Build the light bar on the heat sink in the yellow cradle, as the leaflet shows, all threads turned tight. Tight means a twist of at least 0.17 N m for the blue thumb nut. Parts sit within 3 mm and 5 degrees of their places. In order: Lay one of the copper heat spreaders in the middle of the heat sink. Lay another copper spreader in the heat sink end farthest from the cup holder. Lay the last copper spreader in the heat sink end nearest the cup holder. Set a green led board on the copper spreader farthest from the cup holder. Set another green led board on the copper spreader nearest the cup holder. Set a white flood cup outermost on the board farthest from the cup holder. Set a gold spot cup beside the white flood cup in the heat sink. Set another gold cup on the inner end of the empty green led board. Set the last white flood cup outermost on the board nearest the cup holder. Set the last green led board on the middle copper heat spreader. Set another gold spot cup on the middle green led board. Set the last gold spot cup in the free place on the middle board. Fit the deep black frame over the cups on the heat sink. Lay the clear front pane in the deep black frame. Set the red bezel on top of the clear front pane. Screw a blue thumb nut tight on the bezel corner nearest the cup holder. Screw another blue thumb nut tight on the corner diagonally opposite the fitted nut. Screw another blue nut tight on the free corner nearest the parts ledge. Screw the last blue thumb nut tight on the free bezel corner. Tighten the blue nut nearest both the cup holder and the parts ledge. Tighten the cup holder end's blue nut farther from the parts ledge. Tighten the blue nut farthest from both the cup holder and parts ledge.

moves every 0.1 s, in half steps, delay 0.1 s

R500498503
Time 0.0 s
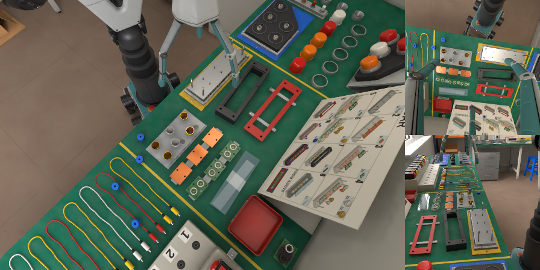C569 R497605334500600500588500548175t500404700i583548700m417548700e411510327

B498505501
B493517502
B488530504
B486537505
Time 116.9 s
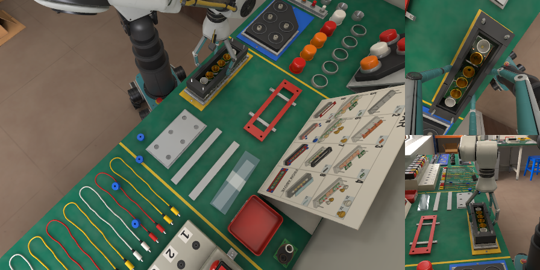C569 R510664382500600500423500564089t500438699i538525699m461524699e456546327

Rt500499500i502500500m499500500
Rt500498500i502501500m498501500
Rt500498500i503501500m497501500
Rt500495500i508503500m492503500
Rt500491501i519508500m481509500
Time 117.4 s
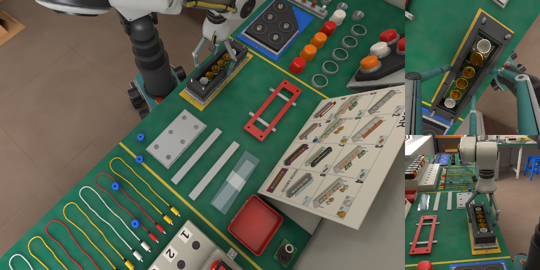C569 R510664382500600500423500564097t500434699i541527700m458526699e457546327

R500498503t500492501i518508500
Rt500496501i512505500m489506500
Rt500502500i503501500
R500490503t500504500
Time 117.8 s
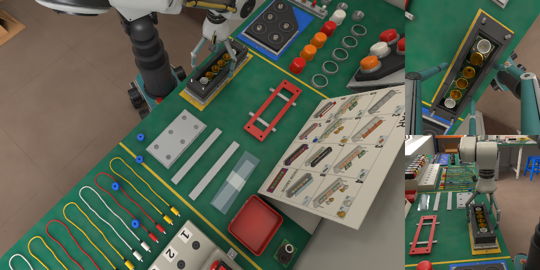C569 R510664382500600500423500564125t500428700i558534700m441534700e457546327

R500474503t500505500
R501450496t500502500i497498500m504497500
R504428482t500507500i492495500m509495500
R506424456500498500500t500511500i490494500m510494500
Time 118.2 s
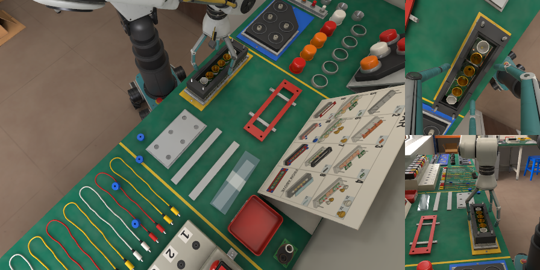C569 R510658381500600500423500564117t500432700i555532700m445532700e453543327

R510444418t500511500i490494500m510494500e439486466
R514470388t500511500i496498500m504497500e437510453
R516488371500498500500t500504500i497498500m503498500e440524450
R516496368t500504500e445530453
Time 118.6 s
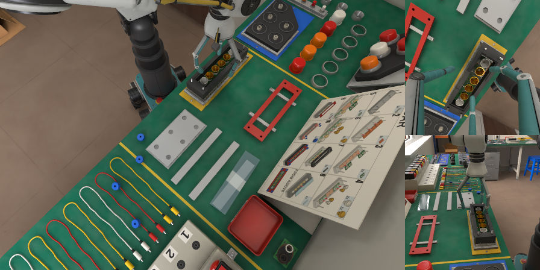C569 R512651365500600500423500563095t500446700i547527700m453527700e443543320

R515498367499496501500t500503500i493496500m507496500
R516498368t500501500i499500500m501500500
R518500367
R518500367499498499500
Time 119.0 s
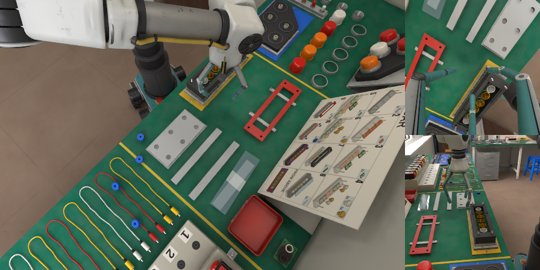C569 R515650342500600500422500562090t500447700i544526700m456525700e436548313

R516498365
R516496368499496499500
R515498367
R518500367e498534487
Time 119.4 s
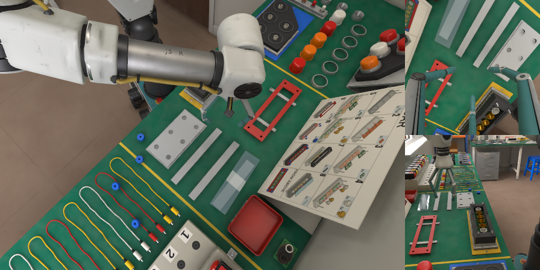C569 R518651316500600501420500560092t500447700i545526700m455526700e432554309

R518502367497498500500e507536490
R516506368e515538493
R516516371497498500500e523548494
R516530377e531554497
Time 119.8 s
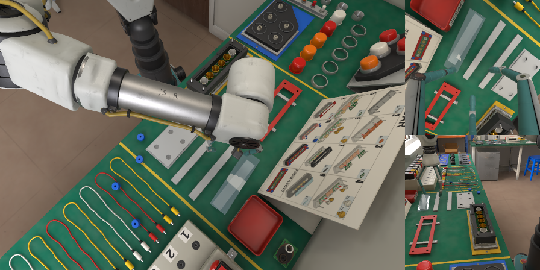C569 R520652296500600500420500560092t500447700i545526700m455526700e433560308

R514548394499498499500
R511560419
R506560450499498499500
R504548479
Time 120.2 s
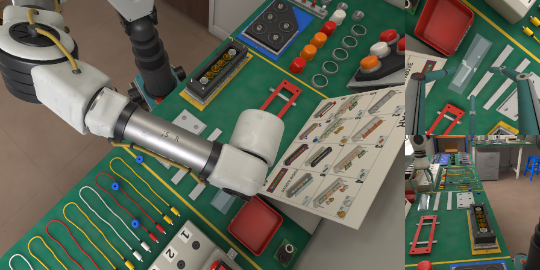C569 R522661280500600501419500559092t500447700i545526700m455526700e438570307

R501530496
hold
R500504503
hold
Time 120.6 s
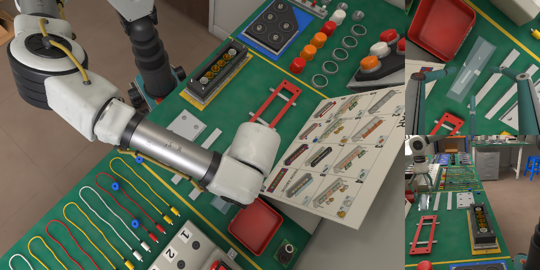C569 R522665279501600500419500559092t500447700i545526700m455526700e439572307

hold
R500510503
R500522503
R500532503
R500532503t500502500i498498500m502498500
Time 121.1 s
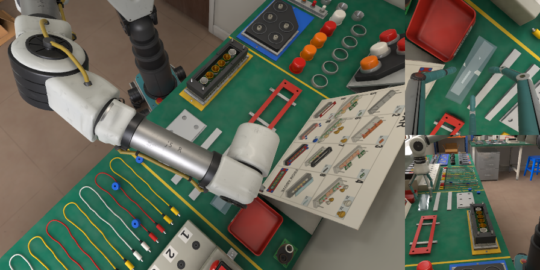C569 R522668279501600500419500559092t500447700i545526700m455526700e439574307

R500524503t500508500i493496500m507496500
R500516503t500512500i490494500m510494500
R500508503t500512500i490494500m510494500
Rt500500499i490494500m510494500
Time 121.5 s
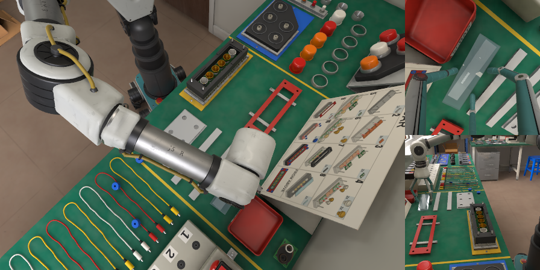C569 R522672279501600500419500559075t500456700i538522700m462522700e439576307

Rt500503499i497497499m503497499
Rt500508499i495495499m505495499
Rt500511499i499497499m501497499
Rt500511499i497495499m503495499
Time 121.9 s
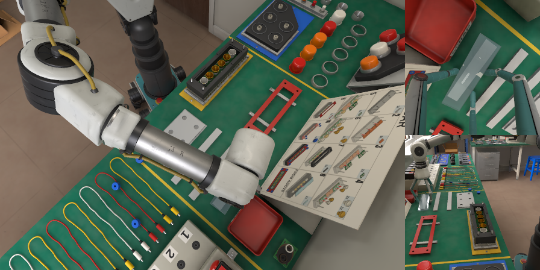C569 R522672279501600500419501559069t500456699i533521699m467521699e439576307

Rt500509499i497494499m503494499
hold
R500490503
R500472503
R499446510i499493499m502493499
R499420521
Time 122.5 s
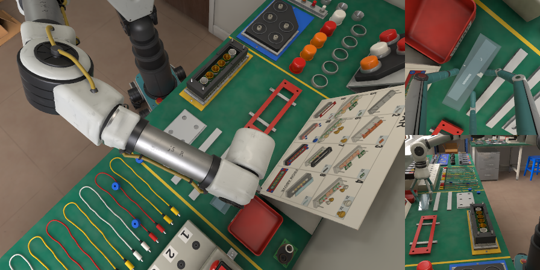C569 R522671279501600500419501559068t500456699i533521699m467521699e439574307

R495408548
R493410574499502501500
R490426602m501493499e475434506
R488446619e479440507
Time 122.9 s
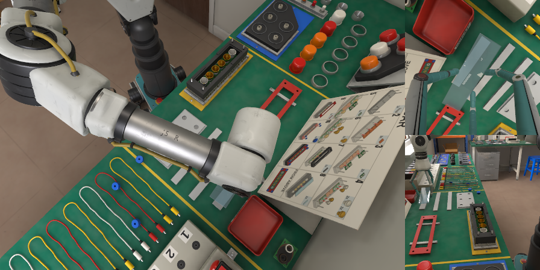C569 R521655289501600499419501559069t500456699i534520699m467520699e435563307

R487466629501502501500e486450509
R485480633501504501500
R487488635
R485494636
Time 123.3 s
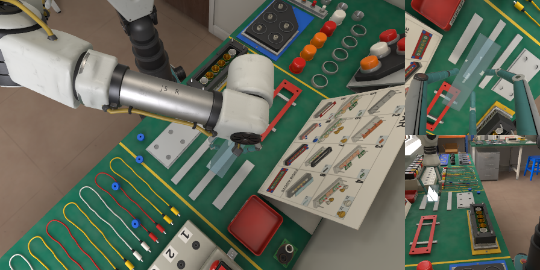C569 R519651308500600499420501560069t500456699i533520699m467520699e432555309

R487498635503502500500
R484498635
R484498635501504501500e522472521
R487496635e527466526
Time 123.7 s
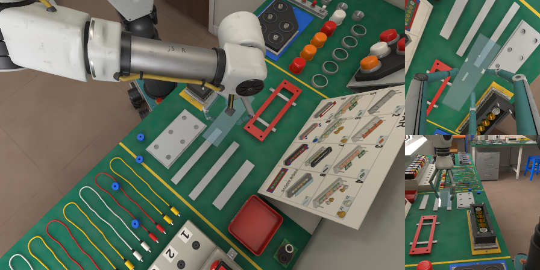C569 R516651331500600500421500561069t500456699i533520699m467520699e434550312

R487498635500504500500
R487498635
R484498635
R484498635501502501500
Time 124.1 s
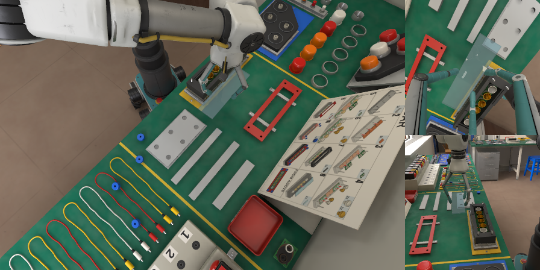C569 R514651356501600499422501563069t500456699i533520699m467520699e441544318

R485502630
R489506623501504501500
R489516601
R493524571
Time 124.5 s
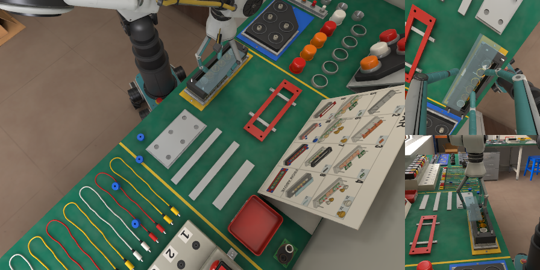C569 R511652376500600499423500564069t500456699i533520699m467520699e450541325

R496526538
R497522517
hold
R500504503
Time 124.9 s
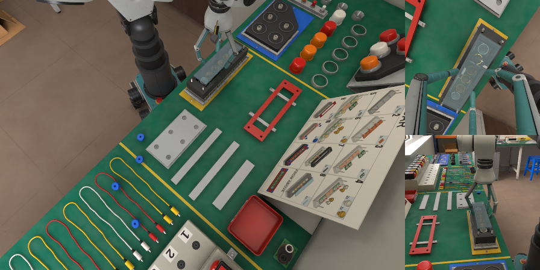C569 R511656381500600500424500565069t500456699i533520699m467520699e453542327

hold
hold
hold
R503502503503500503500
R504506501507502507500
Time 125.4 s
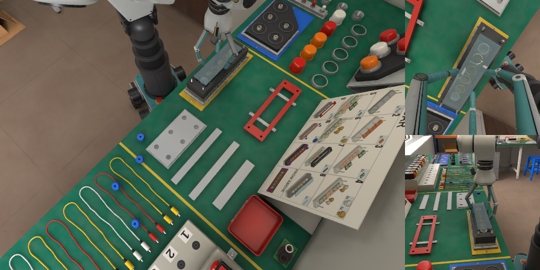C569 R511656381500600500424499564069t500456699i533520699m467520699e453543327

R504510501507502507500
R503510500504502507500
hold
R500502503
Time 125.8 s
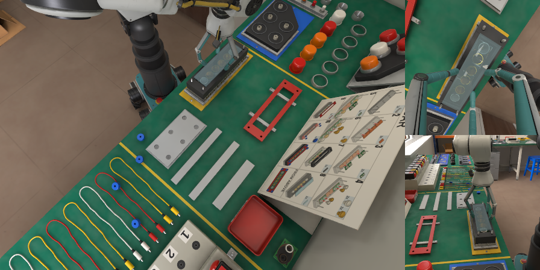C569 R511658381496600504424494565069t500456699i533520699m467520699e454546325

R501500501500500500500
R501500501
hold
hold
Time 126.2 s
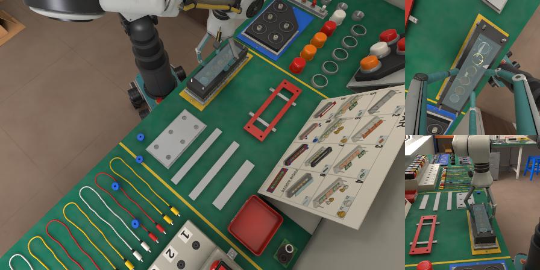C569 R511658381496600504424494565069t500456699i533520699m467520699e454547325

hold
Rt500507500i499495500m501495500
R500500503t500502500i500498500m500498500
Rt500499500i501500500m499500500
Ri501501500m499501500
Rt500499500i502501500m498501500
R501500501t500498500i503502500m497501500
Rt500495500i508504500m493504500
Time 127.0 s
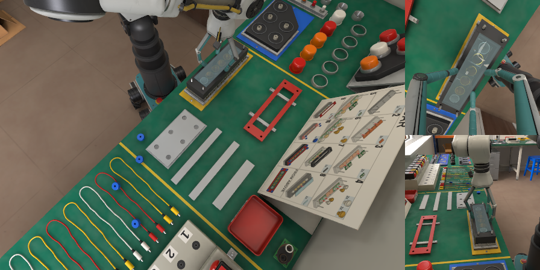C569 R511658381495600504424494565072t500453700i534521699m465521699e454547325

Rt500492500i511506500m492504500
Rt500493500i511505501
Rt500499500
Rt500503500m498501501
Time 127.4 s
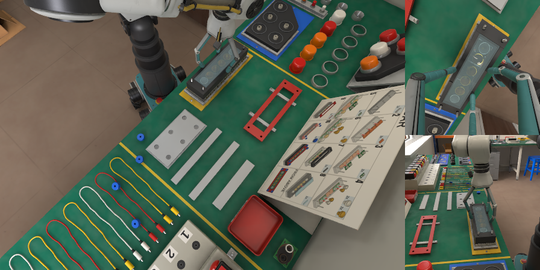C569 R511658381496600504424494565091t500446700i545526699m457525699e455547325

Rt500504500i503501500
R500500503i502501500
Ri501500500
Ri498499500
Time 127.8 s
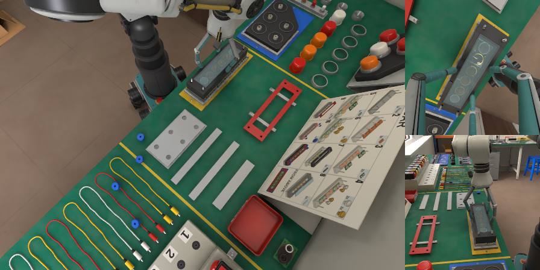C569 R511658381496600504424494565090t500449700i546526700m456525700e454547325

Ri497499500
Ri496498500
R501490501
R503474503i497498500
R518460493t500494500i504503500m495503500
R545454477499500499500t500488500i510506500m490506500e499486507
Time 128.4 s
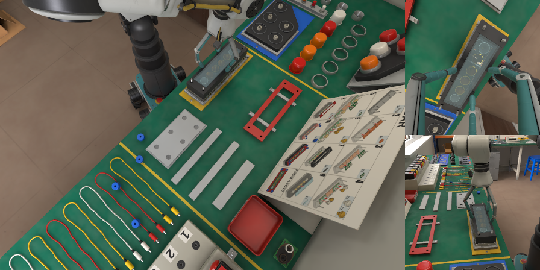C569 R512655381496600504424494565089t500449700i544525700m455526700e454545325

R576462459499500499500t500486500i513508500m488507500e511500508
R598478445497500497500i509505500e527520509
R612492439e538534512
R616498434497500497500e544542515
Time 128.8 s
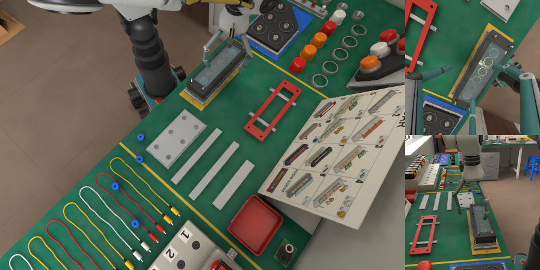C569 R524651374496600503424495565117t500435700i556532700m444532700e457547327

R618500433497500497500
R616502434496500496500
R615508436
R612520436496498496500
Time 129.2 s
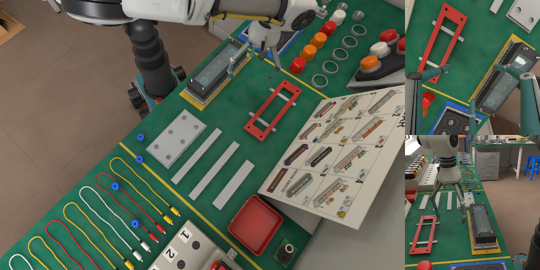C569 R544651362497600502424496565117t500435700i556533700m443533700e466555331

R605536440496498496500
R591554449
R566562464496500496500
R539560480
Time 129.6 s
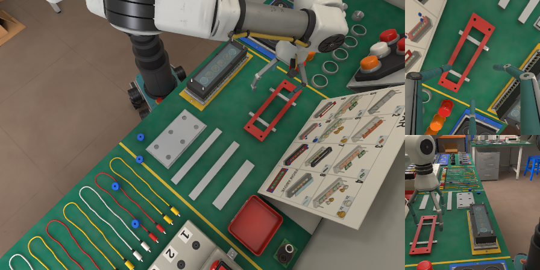C569 R561658352498600501424498564117t500435700i556533700m443533700e476568338

R518546490
R506528497
hold
R499504501
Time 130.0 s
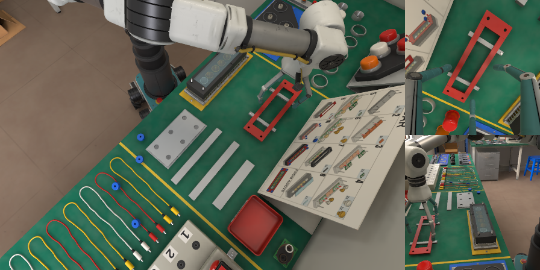C569 R565665350499600500424500565117t500435700i556533700m443533700e478572339

hold
hold
hold
hold
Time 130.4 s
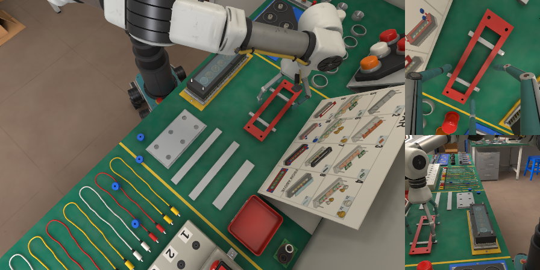C569 R564666350500600500424500565117t500435700i556533700m443533700e478572339

hold
R499496501
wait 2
R497510503
R497522503
R497530503
R499530501t500503500i498499500m502499500
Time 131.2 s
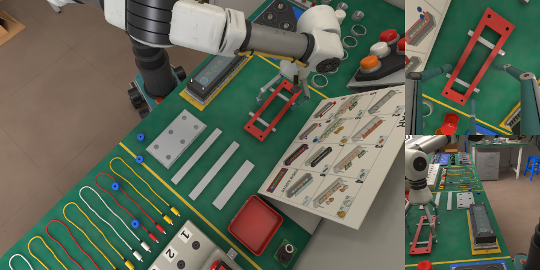C569 R564669350500600500424500565117t500435700i556533700m443533700e478574339

R499524501t500508500i493496500m506496500
R499518501t500512500i490494500m509494500
Rt500512500i490494500m510494500e500518500
Rt500499500i501500500m510494500
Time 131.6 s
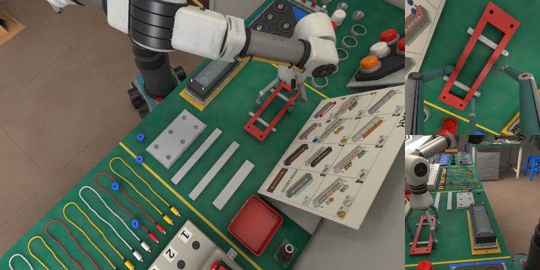C569 R564672350500600500424500565101t500442699i548529700m451530700e478576339

Rm509494500
Rt500505500i495495500m502496500
Rt500513500i489493500m501496500
Ri490494500m499497500
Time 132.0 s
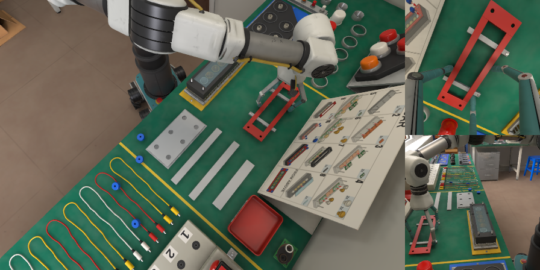C569 R564673350500600500424500565098t500441699i547529700m455528700e478577339

Rt500510500i495494500m502495500
Ri498492499m503494499
R499490501i499491499
R499472501
R493444507i498491500m501494500
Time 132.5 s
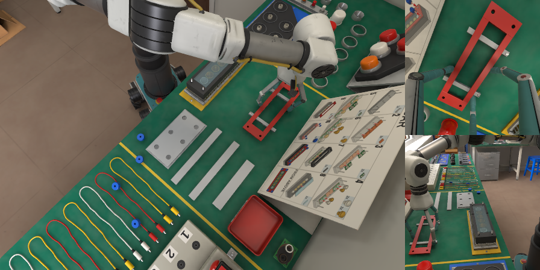C569 R564671350500600500424500565097t500441700i546528699m455527699e478577339

R482414516
R461402532
R437404551
R415424565m500493500
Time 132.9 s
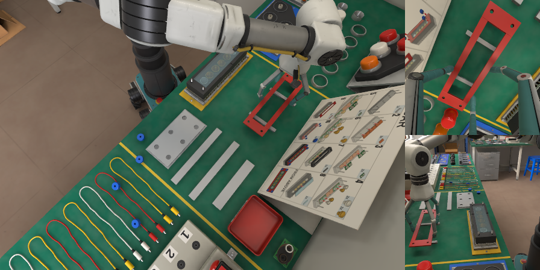C569 R561659353500600500424500565097t500441700i546528700m455527699e473565335

R402444578
R394464584
R391480587
R390490588
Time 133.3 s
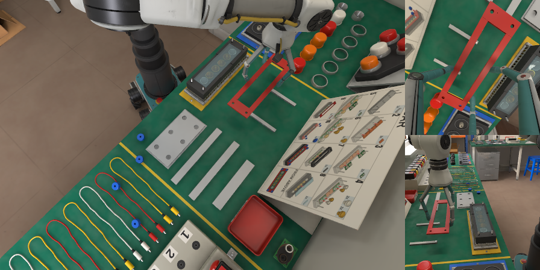C569 R545650365501600499424501565097t500441699i546528700m455527699e464553330

R390496588
R393498585
R398500582
R414504572
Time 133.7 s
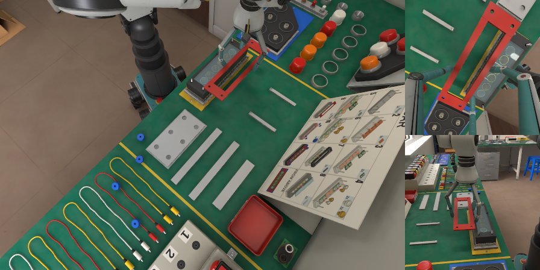C569 R526650380501600499424501565097t500441699i546528700m455527699e459546329

R436510552
R461512532
R482512516
R494508509
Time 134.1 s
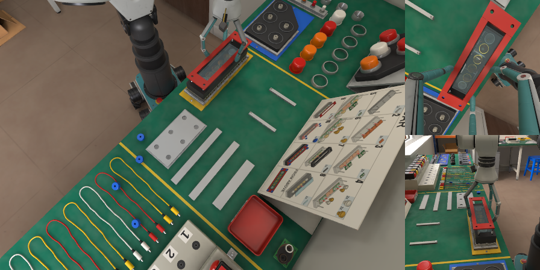C569 R515652388500600499424501565097t500441699i546528700m455527699e458544330

hold
hold
hold
hold
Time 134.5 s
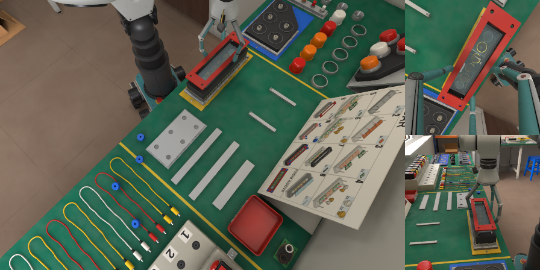C569 R515653388500600500424500565097t500441699i546528700m455527699e458545330

hold
hold
R501500501
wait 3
R500504503500498500500
R500510503500496500500
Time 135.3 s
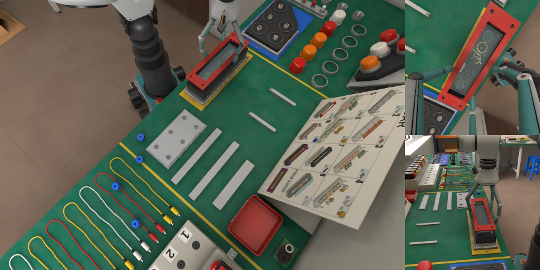C569 R515653388500600500423500564097t500441699i546528700m455527699e459545329

R500514503
R501512501
R501508501
R501506501499500499500
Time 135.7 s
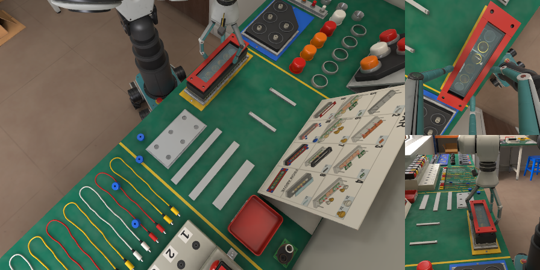C569 R515655388500600500423500563097t500441699i546528700m455527699e459547329

R500504503
hold
hold
hold
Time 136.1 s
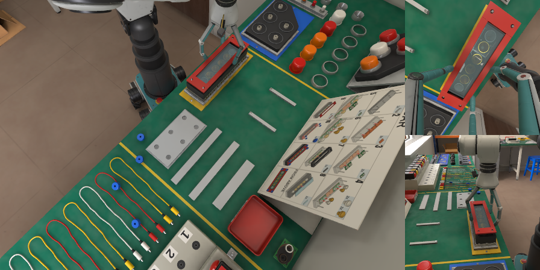C569 R515656388500600500423500563097t500441699i546528700m455527699e459547329

R500502503
R500506503
R500508503
R501510501t500508500i499495500m501496500
Rt500503500i500498500m500499500
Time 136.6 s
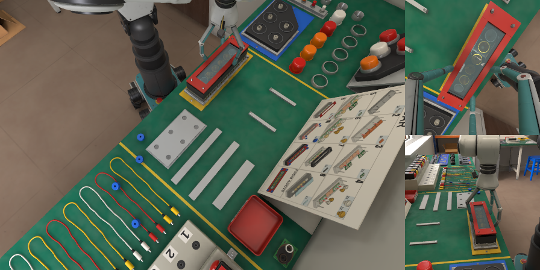C569 R515658388500600500423500563098t500441699i546528700m455527699e460547329

R500504503t500499500i501500500m499500500
R500502503t500499500i501500500m498500500
Rt500498500i502501500m498501500
Rt500498500i503501500m497501500
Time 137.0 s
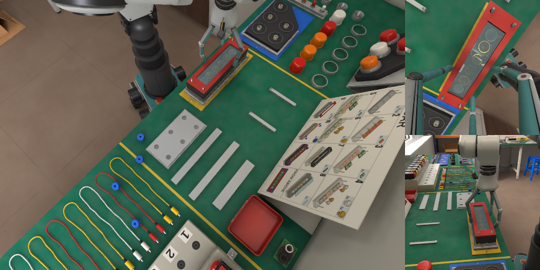C569 R515658388500600500423500563102t500438699i548529700m453528699e460548329

Rt500495500i507503500m493503500
Rt500494500i508504500m491505500
Rt500497500
Rt500501500
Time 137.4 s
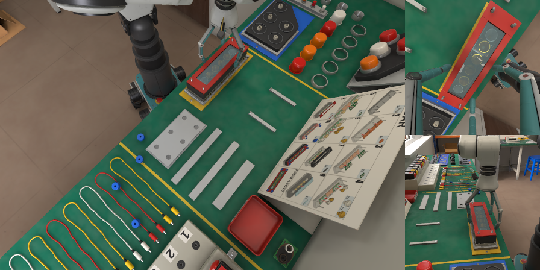C569 R515659388500600500423500563117t500433699i555533700m445532700e460548329

R499488501t500502500
R499470501i501500500m499500500
R484456485500486500500t500505500i496497500m505497500
R460454461500460500500t500510500i491494500m510494500
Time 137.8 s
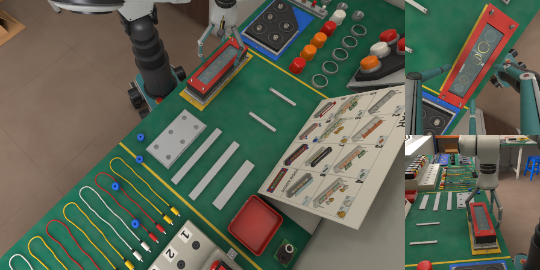C569 R514654387501600500420501560112t500437699i554532700m446531700e459546329

R434464430500434500500t500512500i491494500m510494500
R415480412500416500500t500512500i490494500m510494500
R405492403499406501500t500512500i490494500m510494500
R402498403499402501500t500512500i490494500m510494500e370528424
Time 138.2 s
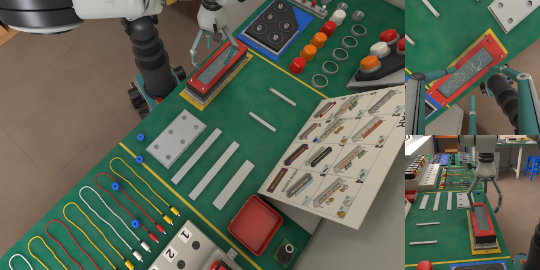C569 R503651374501600500403501524085t500451699i543525700m458524700e441548316

R402498400499402501500t500512500i490494500m510494500e362532433
R402498400499402501500t500512500i489494500m510494500e355532443
R402498400499402501500t500512500i489494500m510494500e351538453
R404498401499402501500t500512500i489494500m511494500e345534464
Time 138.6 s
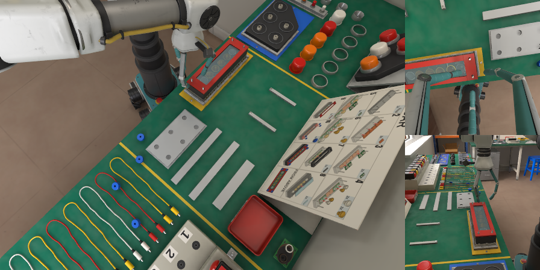C569 R484650354501600500408501461052t500469700i528516700m472516700e417553305

R404498401499402501500t500502499i497498499m503498499
R404500401497404503500t500507499i491495498m509495498
R405500400499406501500t500503500i496498500m503498500
R402502403499412501500t500503500i496498500m503498500
